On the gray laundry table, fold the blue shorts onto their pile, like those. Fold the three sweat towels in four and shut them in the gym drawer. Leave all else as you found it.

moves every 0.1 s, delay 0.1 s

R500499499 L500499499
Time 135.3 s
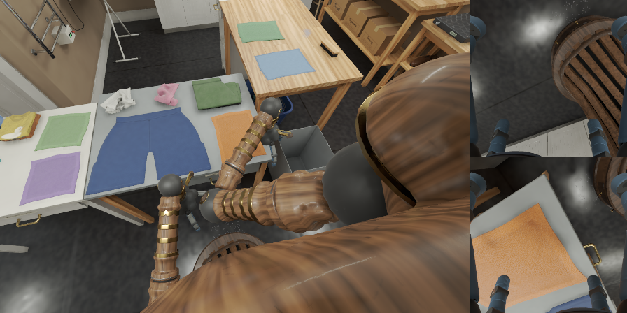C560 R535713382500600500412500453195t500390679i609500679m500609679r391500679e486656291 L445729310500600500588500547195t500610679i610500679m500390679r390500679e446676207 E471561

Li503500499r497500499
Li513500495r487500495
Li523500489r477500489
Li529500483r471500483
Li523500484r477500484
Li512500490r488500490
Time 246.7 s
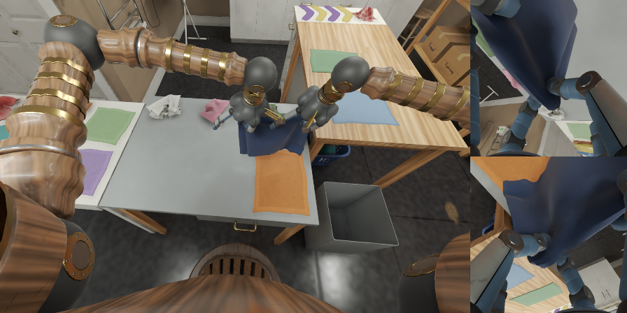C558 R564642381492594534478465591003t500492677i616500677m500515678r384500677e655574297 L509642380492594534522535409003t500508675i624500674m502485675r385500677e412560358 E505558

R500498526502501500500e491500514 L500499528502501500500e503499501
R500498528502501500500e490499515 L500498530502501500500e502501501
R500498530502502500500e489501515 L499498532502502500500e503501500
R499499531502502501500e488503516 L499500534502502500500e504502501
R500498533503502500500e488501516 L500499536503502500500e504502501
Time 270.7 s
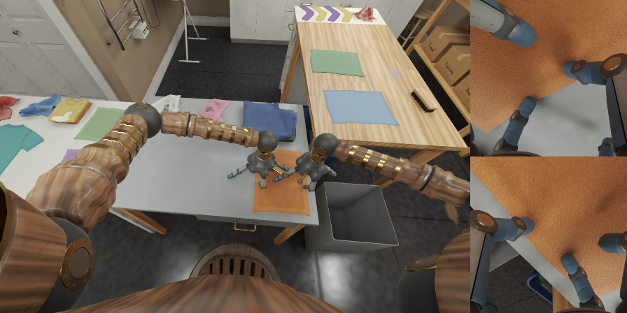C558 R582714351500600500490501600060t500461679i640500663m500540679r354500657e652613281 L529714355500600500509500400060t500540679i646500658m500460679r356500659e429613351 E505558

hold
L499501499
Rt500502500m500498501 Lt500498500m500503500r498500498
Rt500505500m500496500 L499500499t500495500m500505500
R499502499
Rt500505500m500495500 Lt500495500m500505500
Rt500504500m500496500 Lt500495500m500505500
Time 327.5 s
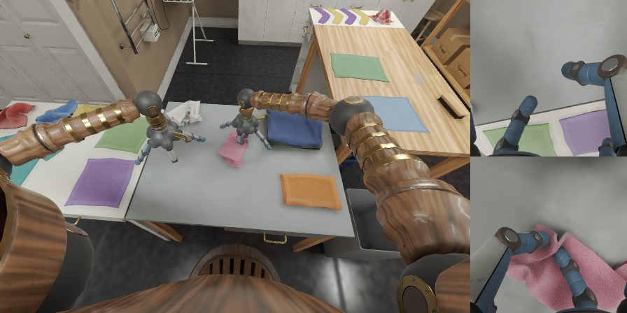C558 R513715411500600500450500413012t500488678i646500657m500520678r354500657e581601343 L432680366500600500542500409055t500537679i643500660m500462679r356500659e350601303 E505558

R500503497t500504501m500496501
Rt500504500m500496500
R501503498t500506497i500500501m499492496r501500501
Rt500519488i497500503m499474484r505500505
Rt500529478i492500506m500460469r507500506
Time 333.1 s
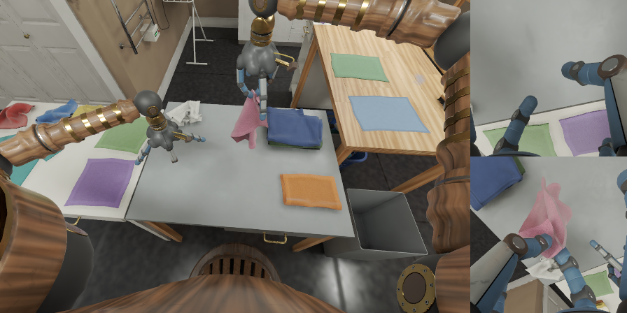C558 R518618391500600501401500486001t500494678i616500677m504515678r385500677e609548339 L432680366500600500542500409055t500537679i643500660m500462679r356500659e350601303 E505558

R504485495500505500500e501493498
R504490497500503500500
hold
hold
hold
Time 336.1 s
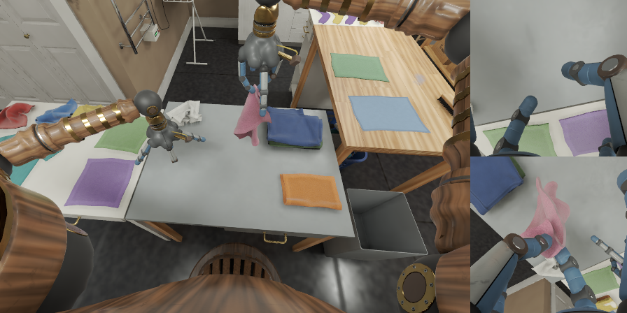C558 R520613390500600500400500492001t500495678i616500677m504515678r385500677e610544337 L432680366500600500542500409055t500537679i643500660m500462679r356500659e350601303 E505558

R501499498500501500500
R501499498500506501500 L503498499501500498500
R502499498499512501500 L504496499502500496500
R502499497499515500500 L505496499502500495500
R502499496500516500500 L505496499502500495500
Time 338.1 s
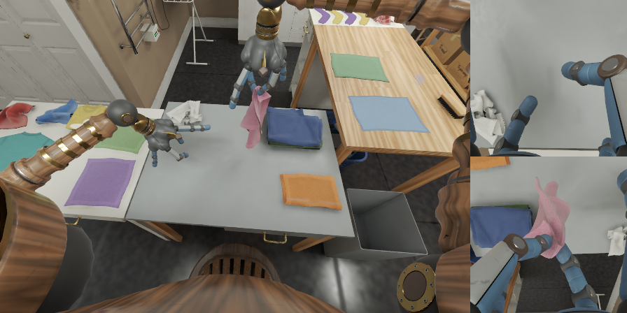C558 R521614387500600499441501581000t500495678i616500677m507515678r385500677e612539335 L445672367542589517539499408055t500537679i643500660m500462679r356500659e345616278 E505558

R502499497500515501500 L509494499504501491500
R502498497501515500500 L509494499504501491500
R502499497500515500500 L509494498504500491500
R502499497500515500500e498497500 L509494499504500491500
R502500497500515500500 L509494499504501491500
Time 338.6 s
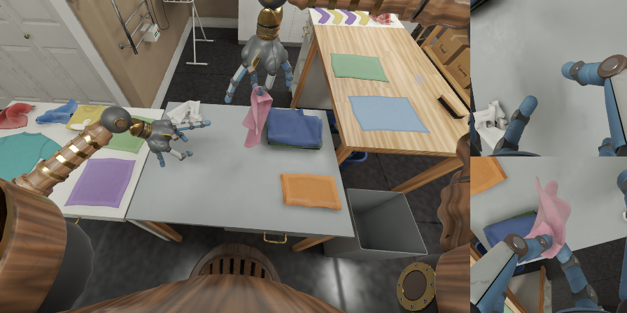C558 R522613386500600500470500595000t500495678i616500677m507515678r385500677e612536334 L451668367558578523538499407055t500537679i643500660m500462679r356500659e348625268 E505558

R502499497500515500500 L509494499504501491500
R502499497500515500500 L509494499504500491500
R502499497500515500500e499495499 L509494499504500491500
R502499497500515500500 L509495499504501491500
R502499497500515500500 L509495499503501491500
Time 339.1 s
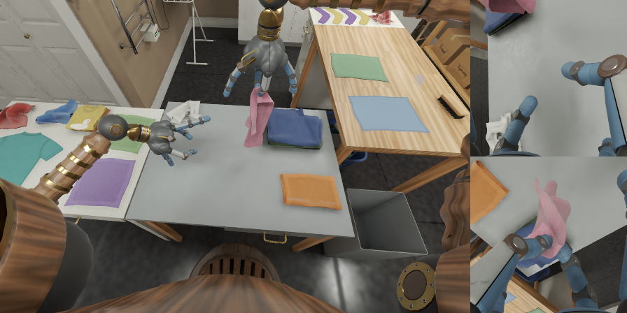C558 R522613386500600500496500600000t500495678i616500677m508515678r385500677e612534334 L455665367570566527537499407055t500537679i643500660m500462679r356500659e351631261 E505558

R502499497500515500500 L509495499503500492500
R502499498500516500500 L509495499504500492500
R502499497500516501500e499495499 L508495499504501492500e509511492
R502499497500515501500 L508495499503501492500
R502499497500515500500t500529477 L508495499503500492500
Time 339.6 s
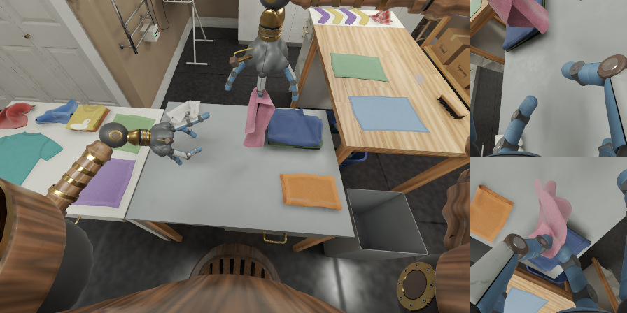C558 R523613385499600499529501596000t500496677i616500677m509514678r385500677e613531333 L460662368580551530535499406055t500537679i643500660m500462679r356500659e358640254 E505558

R502499497500515500500 L508496499503500493500
R502499497500515500500 L508495499503500493500
R502499497500515500500 L507495499503500493500
R502499497500515500500e498494499 L507496499503501494500
R502499497500515500500 L507496499503501494500e506506499
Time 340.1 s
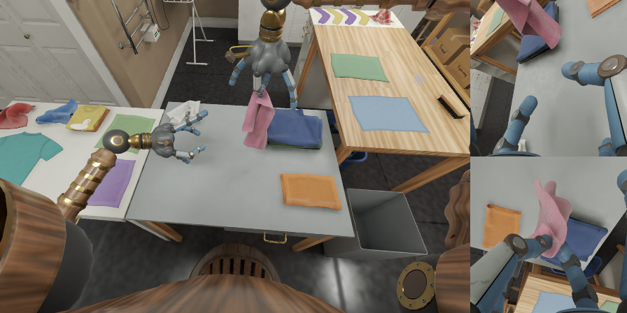C558 R523614384500600499553501585000t500496677i616500677m509514678r385500677e613530332 L464660368586540532535500406055t500537679i643500660m500462679r356500659e363645250 E505558

R502499497500515500500e501506501 L507496499502500494500e502502500
R502500497500515500500e504516504 L506496499502500495500e500500501
R503500497500515500500 L506496499502501495500e500500501
R502499498501515500500 L506497499502500495500e500500501
R502499497500514500500 L505498498502500496500e500501501
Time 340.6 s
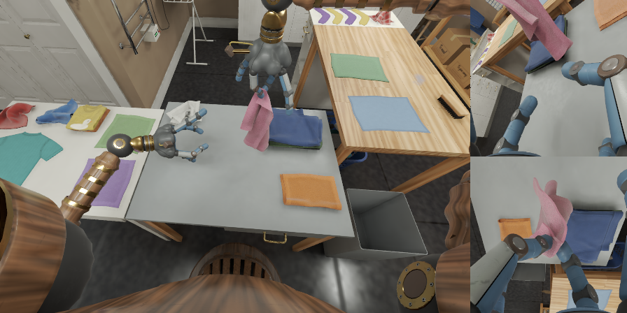C558 R524614383500600499575501566000t500496677i616500677m509514678r385500677e614531332 L467658368590529533534500406055t500537679i643500660m500462679r356500659e364647249 E505558

R501499497500509500500 L502498498e500501502
Le501500503
hold
hold
hold
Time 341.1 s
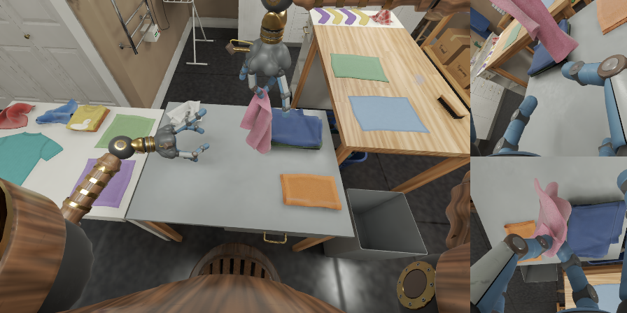C558 R524614383500600500582500557000t500496677i616500677m510514677r385500677e614529331 L468657368591526533534500406055t500537679i643500660m500462679r356500659e364647248 E505558

L501499499
L502499499
hold
hold
hold
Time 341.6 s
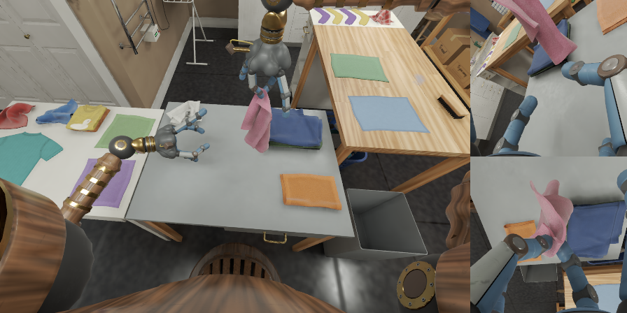C558 R524614383500600500582500557000t500496677i616500677m510514677r385500677e614529331 L468657368591526533534500406055t500537679i643500660m500462679r356500659e364647248 E505558

L501499498
hold
hold
hold
hold
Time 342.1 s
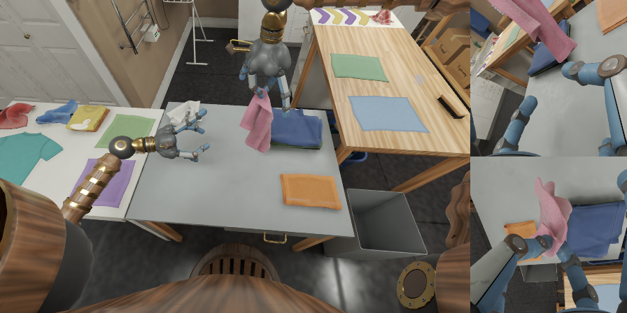C558 R524614383500600500582500557000t500496677i616500677m510514677r385500677e614529331 L468657368591526533534500406055t500537679i643500660m500462679r356500659e364647248 E505558

hold
hold
hold
hold
hold
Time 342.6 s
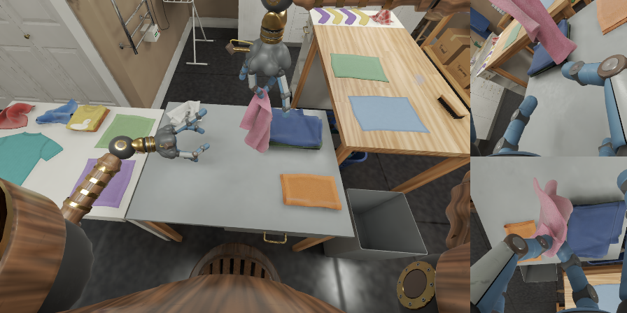C558 R524614383500600500582500557000t500496677i616500677m510514677r385500677e614529331 L468657368591526533534500406055t500537679i643500660m500462679r356500659e364647248 E505558

hold
hold
hold
hold
hold
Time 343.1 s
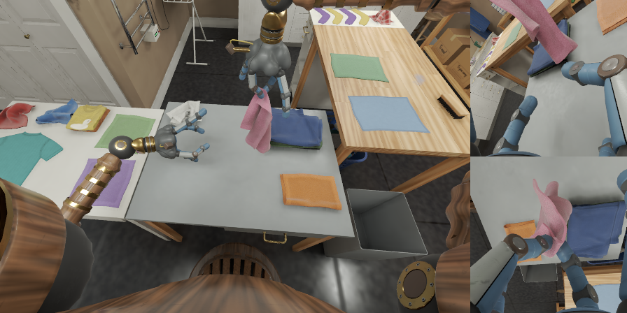C558 R524614383500600500582500557000t500496677i616500677m510514677r385500677e614529331 L468657368591526533534500406055t500537679i643500660m500462679r356500659e364647248 E505558

hold
hold
hold
hold
hold
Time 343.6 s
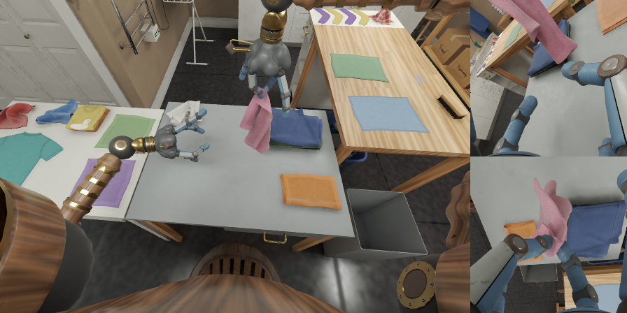C558 R524614383500600500582500557000t500496677i616500677m510514677r385500677e614529331 L468657368591526533534500406055t500537679i643500660m500462679r356500659e364647248 E505558

hold
hold
hold
hold
hold
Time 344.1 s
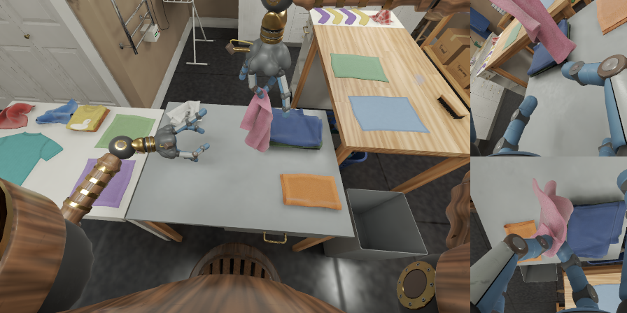C558 R524614383500600500582500557000t500496677i616500677m510514677r385500677e614529331 L468657368591526533534500406055t500537679i643500660m500462679r356500659e364647248 E505558

hold
hold
hold
hold
hold
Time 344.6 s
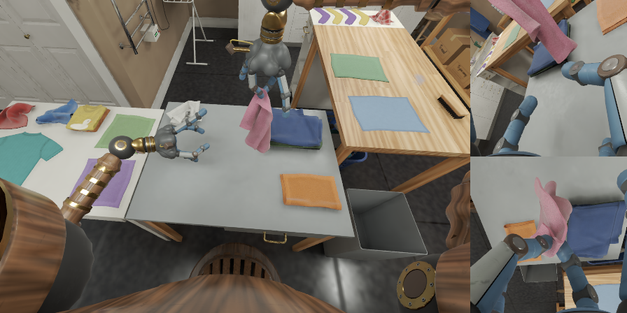C558 R524614383500600500582500557000t500496677i616500677m510514677r385500677e614529331 L468657368591526533534500406055t500537679i643500660m500462679r356500659e364647248 E505558

hold
hold
hold
hold
hold
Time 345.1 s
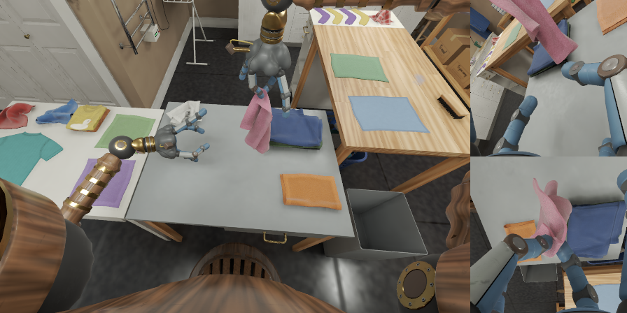C558 R524614383500600500582500557000t500496677i616500677m510514677r385500677e614529331 L468657368591526533534500406055t500537679i643500660m500462679r356500659e364647248 E505558

hold
hold
hold
hold
hold
hold
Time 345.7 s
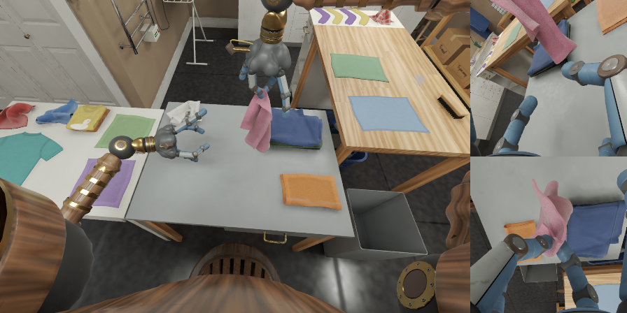C558 R524614383500600500582500557000t500496677i616500677m510514677r385500677e614529331 L468657368591526533534500406055t500537679i643500660m500462679r356500659e364647248 E505558

hold
hold
hold
hold
hold
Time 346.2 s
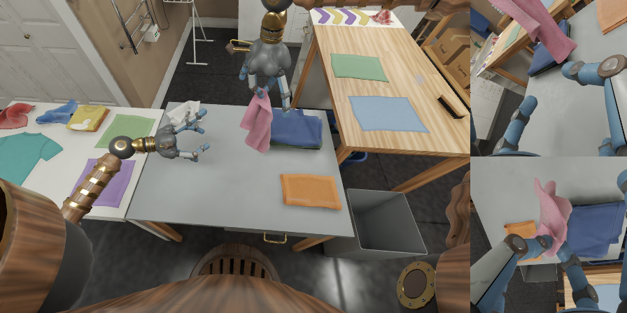C558 R524614383500600500582500557000t500496677i616500677m510514677r385500677e614529331 L468657368591526533534500406055t500537679i643500660m500462679r356500659e364647248 E505558

hold
R501499499500498500500 L504499499500501499500t500503500m500498500e497497508
R501499499500495500500 L507498499500503499500e493494513
R501499499500493500500 L508497500501504499500t500502500e493493516
R501499499500492500500 L509496500501504499500e495494516
R501499498500492500500 L511496500500504499500e498498516
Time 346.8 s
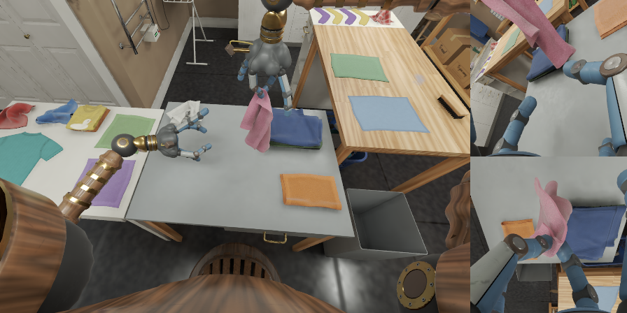C558 R524614383500600499576500565000t500496677i616500677m509514678r385500677e614530332 L471656368593524528529500404059t500540679i643500660m500461679r356500659e362644253 E505558

R502499498500491500500 L511496500500504499500e502502516
R502499498501490500500 L512496499501505499500e504503516
R502499499501490500500 L513496499501505499500
R501499498500489500500 L513496500500505498500
R501499498500489500500 L513496500500506498500
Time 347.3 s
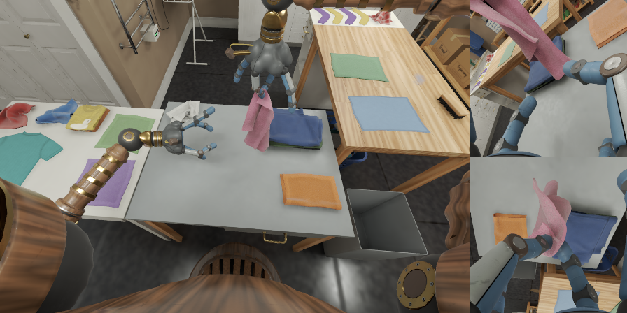C558 R524613383500600500562500578000t500496677i616500677m509514678r385500677e614532332 L477654368596522520520500402059t500540679i643500660m500461679r356500659e363645261 E505558

R501499499500489500500 L513496500501506499500
R501499499500489500500 L513495500501505499500
R501499499500489500500 L514496499500505499500
R501499498500490500500 L513496500500505498500
R501499498500490500500 L512496500500505498500
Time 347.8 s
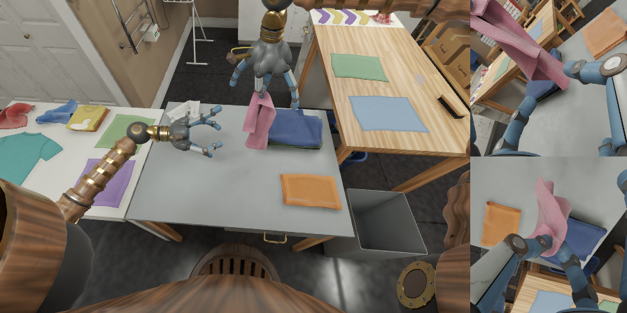C558 R524613383500600500546500589000t500496677i616500677m509514678r385500677e615534332 L483652368597520510511500401059t500540679i643500660m500461679r356500659e365645268 E505558

R502499499500490500500 L511497500501505499500e511506515
R502499499500491500500 L510497500501505499500e511506514
R501499498500492500500 L510497499500504499500
R501499498500493500500 L509497499500503499500
R501499498500495500500 L508497499500503499500
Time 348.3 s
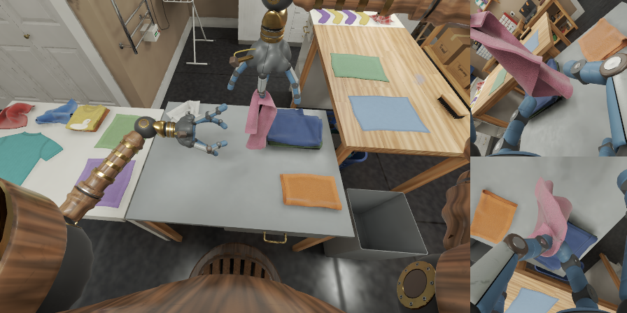C558 R524613383500600500530500595000t500496677i616500677m509514678r385500677e615535332 L489651368598517502502500400059t500540679i643500660m500461679r356500659e370648275 E505558

R501499499500497500500
L502499499
hold
hold
hold
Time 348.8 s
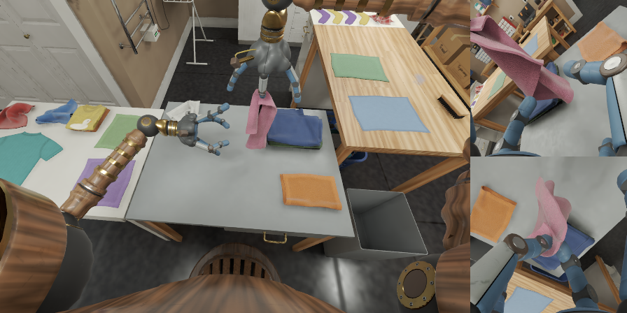C558 R524613383500600500526500596000t500496677i616500677m509514678r385500677e615536333 L490651369599517499499500400059t500540679i643500660m500461679r356500659e371648277 E505558

hold
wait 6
L503498497499497500500t500495500i503500497m500505500
L506496495497494499500
L507493494495492498500t500497499i503500498m500504499r499500499
L508493493495492498500t500489495i500500499m500517493r501500501
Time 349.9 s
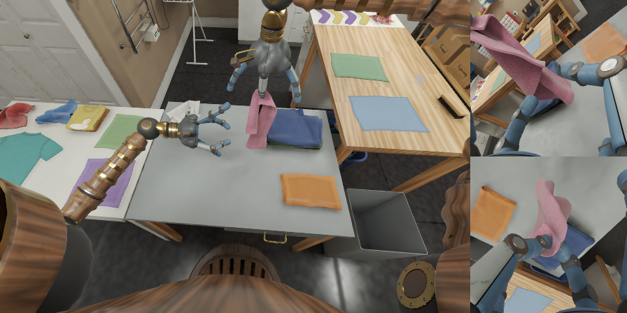C558 R524613383500600500527500596000t500496677i616500677m509514678r385500677e615536332 L492650368599516505505497400051t500536679i643500661m500464679r356500659e371649275 E505558

L510493494495491499500t500496499i502500498m500505498r499500499
L511494494494489499500t500492497i496500503m500511495r501500501
L512494494493489498500t500506503i503500498m500491504r497500497
L513494495493488497500
L515495495493488497500t500506503m500491504e495497493
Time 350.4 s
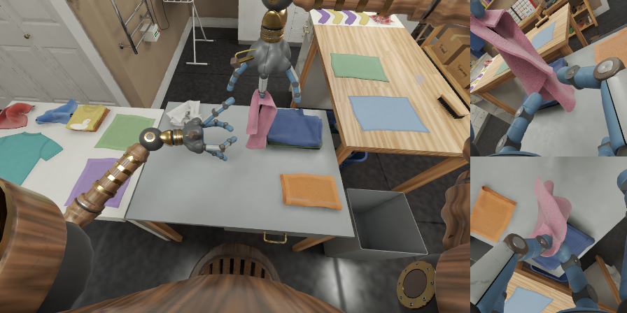C558 R524613383500600500527500596000t500496677i616500677m509514678r385500677e615536333 L498646366596514524526483405045t500533678i646500658m500469677r357500660e369650265 E505558

L516497496493488498500r496500497e494495498
L515499498493488498500e498497501
L515499499494490498500r498500498
L515499501497494499500
L514500503
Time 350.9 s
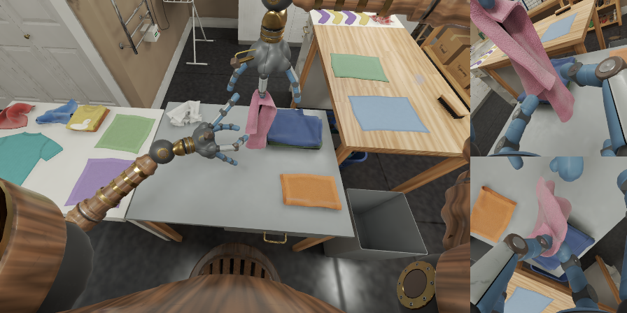C558 R524613383500600500527500596000t500496677i616500677m509514678r385500677e615536333 L506646366591514540542471414049t500535679i646500658m500466679r354500657e370650264 E505558

L513501505
L512501505500500500500
R500499498 L510502505
L509502504
L508502504
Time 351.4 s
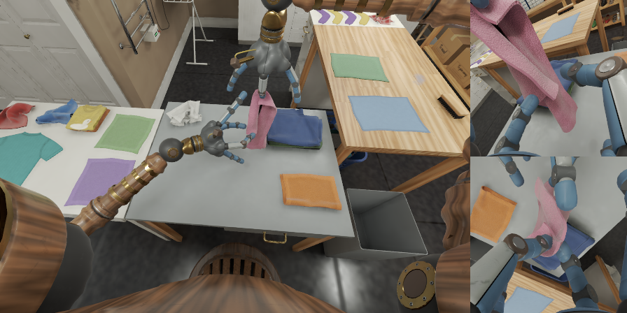C558 R524613383500600500527500596000t500496677i616500677m509514678r385500677e615536333 L512647369591514540542471414049t500535679i646500658m500466679r354500657e375654268 E505558

L507501503
L504501502
L501500500
hold
hold
hold
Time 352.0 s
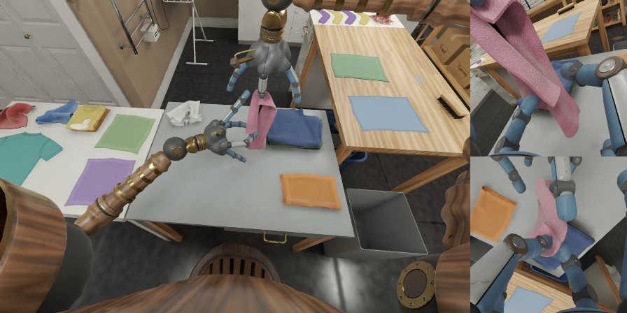C558 R524613383500600500527500596000t500496677i616500677m509514678r385500677e615536333 L514647371591514540543471414049t500535679i646500658m500466679r354500657e377655270 E505558

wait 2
Lt500496500m500503500
Lt500494500m500504500
Lm500504500
Lt500494500m500504500
Lt500495500m500504500
Lt500494500m500505500
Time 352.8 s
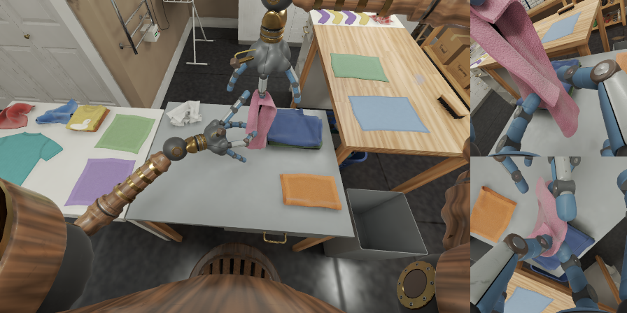C558 R524613383500600500527500596000t500496677i616500677m509514678r385500677e615536333 L514647371591514540543471414039t500528679i646500658m500470679r354500657e377655270 E505558

Lt500494500m500505500
Lt500494500m500505500
Lt500494500m500505500
Lt500494500m500505500
Lt500494500m500505500
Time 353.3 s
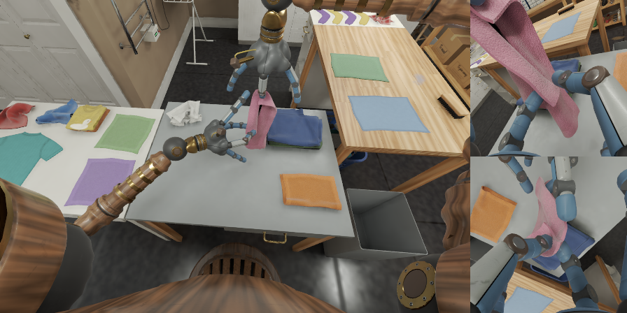C558 R524613383500600500527500596000t500496677i616500677m509514678r385500677e615536333 L514647371591514540543471414022t500519679i646500658m500477679r354500657e377655270 E505558

Lt500494500m500505500
Lt500494500m500505500
Lt500494500m500506500
Lt500494499m500506499
Lm500506499
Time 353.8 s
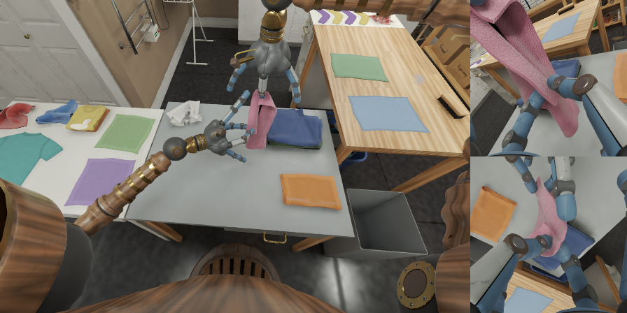C558 R524613383500600500527500596000t500496677i616500677m509514678r385500677e615536333 L514647371591514540543471414004t500509680i646500658m500485679r354500657e377655270 E505558

Lt500494500m500506499
Lm500506499
hold
Lt500487493i499500501m500518490r502500502
Lt500473484i495500504m500535476r507500506
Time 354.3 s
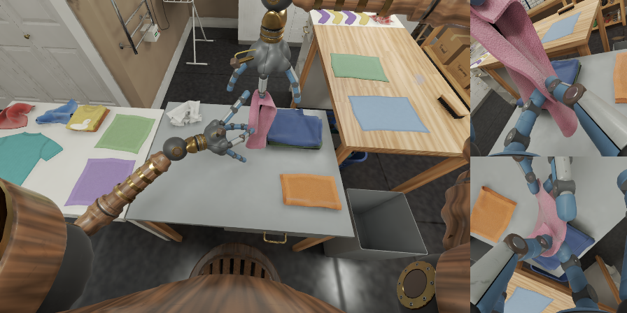C558 R524613383500600500527500596000t500496677i616500677m509514678r385500677e615536333 L514647371591514540543471414002t500506682i646500658m500485682r354500657e377655270 E505558

Lt500463473i492500507m500548459r507500506
Lt500462473i492500507m500549458r508500506
Li492500506r508500506
Li492500506r508500506
Li492500505r508500505
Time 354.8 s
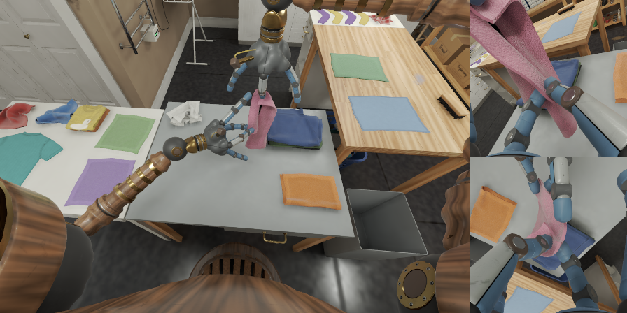C558 R524613383500600500527500596000t500496677i616500677m509514678r385500677e615536333 L514647371591514540543471414000t500504681i637500666m500485681r363500665e377655270 E505558

Li492500505r508500505
Li494500504r508500505
Li493500504r508500505
Lr508500504
Li497500502r505500502
